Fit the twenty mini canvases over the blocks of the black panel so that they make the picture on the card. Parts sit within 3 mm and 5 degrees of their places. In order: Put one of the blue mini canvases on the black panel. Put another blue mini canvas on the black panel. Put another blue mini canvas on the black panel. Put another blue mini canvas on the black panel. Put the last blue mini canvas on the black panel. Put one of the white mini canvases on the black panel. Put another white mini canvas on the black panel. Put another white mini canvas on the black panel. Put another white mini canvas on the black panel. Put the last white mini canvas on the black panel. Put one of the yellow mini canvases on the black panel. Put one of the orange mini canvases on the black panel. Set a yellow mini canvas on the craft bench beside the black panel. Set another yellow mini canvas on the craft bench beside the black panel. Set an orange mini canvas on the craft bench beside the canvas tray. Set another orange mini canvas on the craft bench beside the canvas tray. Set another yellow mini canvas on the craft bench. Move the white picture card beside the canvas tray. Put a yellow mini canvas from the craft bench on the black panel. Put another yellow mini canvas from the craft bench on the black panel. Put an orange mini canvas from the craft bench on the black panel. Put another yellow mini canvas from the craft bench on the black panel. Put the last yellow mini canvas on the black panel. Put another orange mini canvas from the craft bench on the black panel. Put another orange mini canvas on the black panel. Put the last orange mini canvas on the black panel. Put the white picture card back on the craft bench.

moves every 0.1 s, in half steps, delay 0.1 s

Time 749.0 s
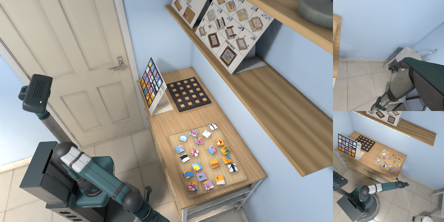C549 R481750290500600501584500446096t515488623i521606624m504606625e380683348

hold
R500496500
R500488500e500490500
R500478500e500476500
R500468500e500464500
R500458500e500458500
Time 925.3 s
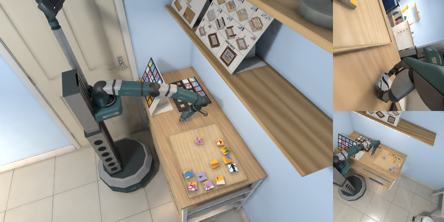C549 R516802483480591537412500452030t515515625i515577625m507543567e466721481

Rt500496500i500505500
Rm500500501
Rm500500504
Rm500500505
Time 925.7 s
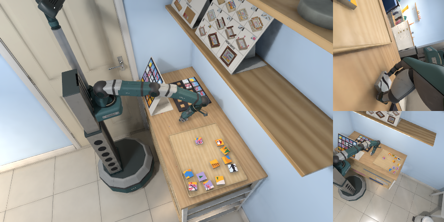C549 R516802483480591537412500452036t515511625i515582625m507543567e466721481

R500494500m500500505
R500484500
R500474500502498498500m500500502
R498468498506494497500
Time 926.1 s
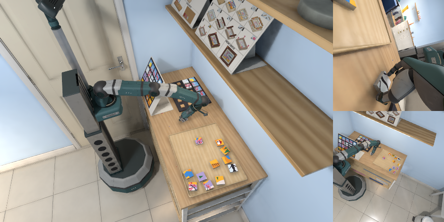C549 R516800483480591537412500452037t515511625i515582625m507543573e466720481

R498470498517484488500
R500476496528468477500
R500480496537454468500
R498482496540442462500
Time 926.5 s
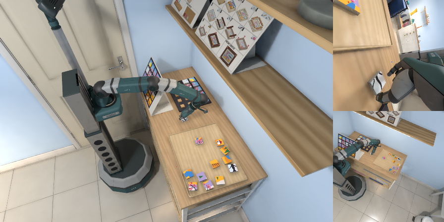C549 R516795483483588545419513443037t515510625i515582625m507543574e466705480

R500482498538434460500
R500484498534430459500
R502486500528428459500
R504486500522426458500
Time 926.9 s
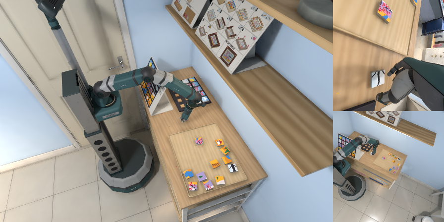C549 R516791482481578560459550424037t515510625i515583625m507543574e460685478

R504488502518422460500
R504492502512420459500
R504494504506418460500
R502496504500418460500
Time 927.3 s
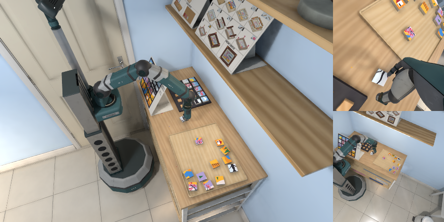C549 R516789482470576557519564425037t515510625i515583625m507543574e455673477

R499498506494416461500
R499500508490416461500
R499504508484416460500
R497508510478418462500
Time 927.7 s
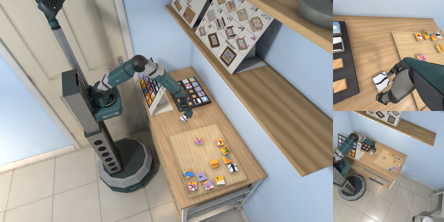C549 R516789483465587535573549452037t515510625i515583625m507543574e450666478

R495512510474418461500
R495514510468420461500
R493516509464422462500
R491518511458424462500
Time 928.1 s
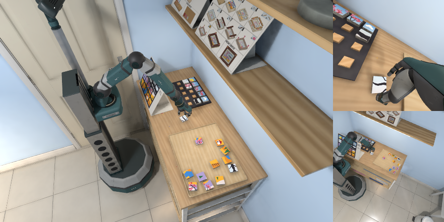C549 R516791483480598500598520498037t515510625i515583625m507543574e447662481

R491520509459434464500
R493518507463448470500
R495518506474464479500
R498522504487482489500
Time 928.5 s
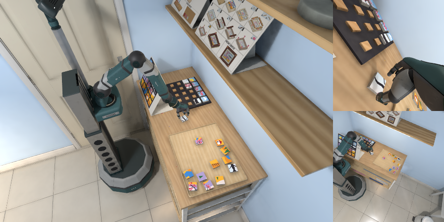C549 R515795483512595471591502541037t515510625i515583625m507543574e448663483

R498526500
R500530500500500500500
R500526500
hold
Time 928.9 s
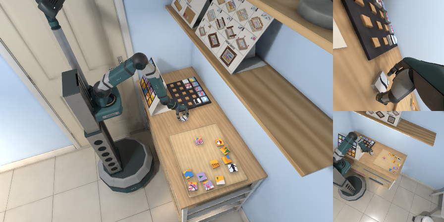C549 R515800484518592466588500548037t515510625i515583625m507543574e451667484

R500504500
hold
hold
hold
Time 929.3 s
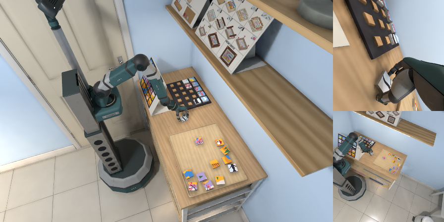C549 R515802484518592466588500548037t515510625i515583625m507543574e452669484

Rt500510500i500495500
hold
Rt500504500i500495500
Rt500499500i500499500
Rt500502500i500495500m500500499
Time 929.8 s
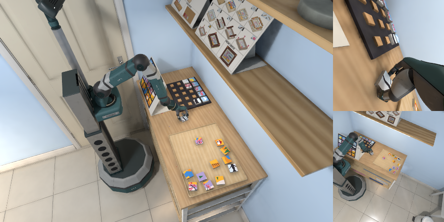C549 R515802484518592466588500548029t515517625i515579625m507543574e452669484

Rt500505499m500500497
R500500500502502500500t500506499i500495500
R502498500508510505500t500507499i500495499m500500497
R506498503519522508500m500500497
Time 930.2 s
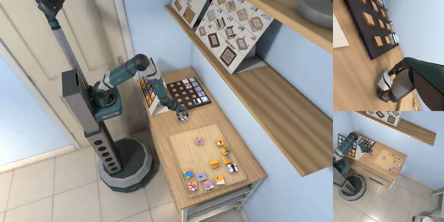C549 R515802484518593467588500547029t515517624i515578626m507543571e452669484

R508498505531538511500i501494499m500500497
R508498505541552512500m500500497
R508498505547562511500
R506498505548564505500
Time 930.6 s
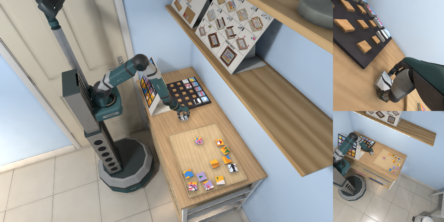C549 R516802485503599487598500519029t515517624i515578625m507543568e452668483

R504500504548564499500
R500502502541554496500
R500502500531540495500
R500492500517522496500
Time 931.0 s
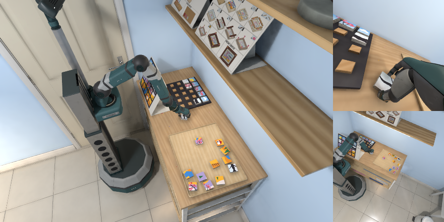C549 R517802487504599517597500477029t515517624i515578625m507543567e452669482

R500476500508510499500
R500456502
R502440504500498500500
R512446519498494500500
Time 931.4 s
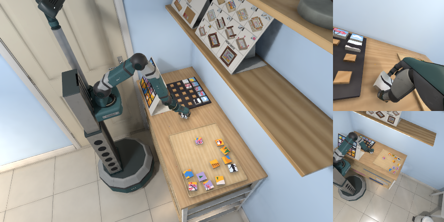C549 R517796488507597522595500470029t515517624i515578625m507543567e450666482

R528470545496486502500
R544490577496478504500
R558498606493472505500
R560498625492468503500
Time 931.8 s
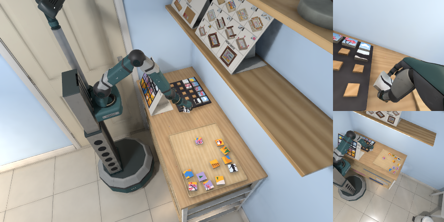C549 R523790499503598520598501481029t515517624i515578625m507543567e447662486

R555500634492466503500
R544500639492466503500
R534500644492464501500
R523500645492464501500
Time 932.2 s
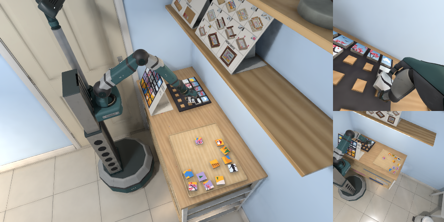C549 R534790525496599513600504505029t515517624i515578625m507543567e451670498

R514504642492466501500
R506512623494470499500
R501522593496478500500t502505500m500501499
R498522558498488500500
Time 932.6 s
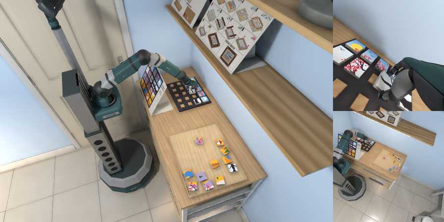C549 R536792551493600506596506527029t515517624i515578625m507543567e452678510

R497516528500494500500
R499508508500498498500
Rt500506499i500495500
hold
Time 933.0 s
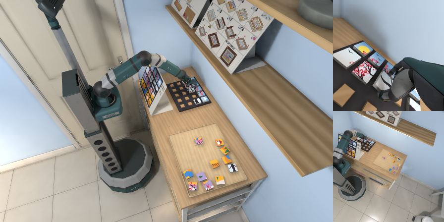C549 R536795556493600505595505531029t516517625i515578625m507544566e453683514

hold
R500502496500498500500
R503508494498498500500
R503512494498498500500
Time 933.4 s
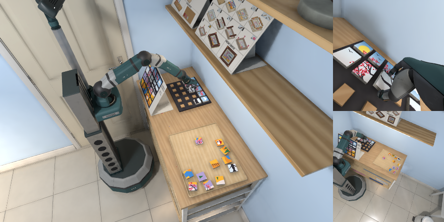C549 R536795556493600504595505532029t516517624i515578626m507544566e453683514

R500510498
R498508500500500498500
R496506502502500496500t499505499i501494499
R496506502503500494500
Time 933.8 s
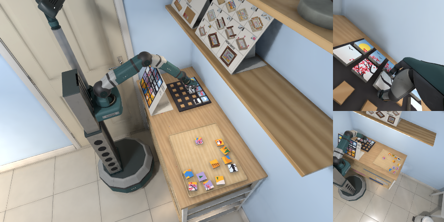C549 R536797555494600504595505532029t516517624i515578626m507544566e454684514

R496506502503500494500
R498506500
R498506500502500496500
hold
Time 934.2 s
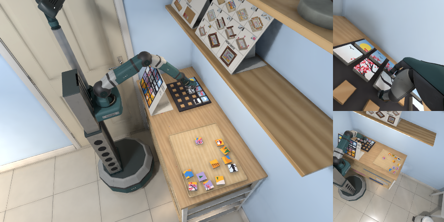C549 R536798556497600506595501532029t516517624i516578625m507544566e453684514

hold
hold
Rt500503500i500497500
R498500500t500499500i500499500
Rt500498500i500502500
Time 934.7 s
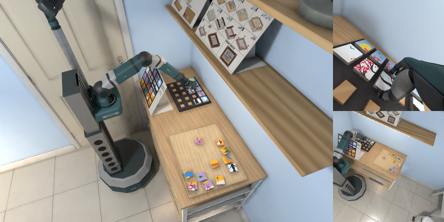C549 R536798556498600506595500532029t516517624i515578625m507544566e453684514

Rt500497500i500503500
R503498494t500497500
R506494484500502500500
R511484471500506500500t500498500
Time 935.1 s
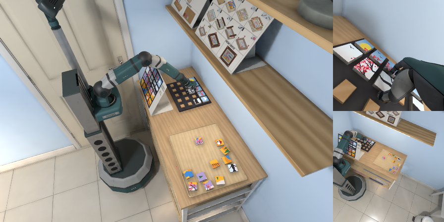C549 R536798555498600506595500532034t516514624i515581625m507544566e453684514

R514470459500508500500m500500503
R514444457500508500500m500499505
R512420461500506500500t500498500i500501500m500500506
R504402458498506500500m500500505
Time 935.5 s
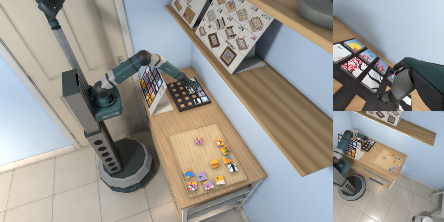C549 R539790548498600507596500527035t515513624i515582625m507544570e453679510

R497396447498506500500
R486396418498510500500
R481400390496514500500
R475412369496516502500m500500501
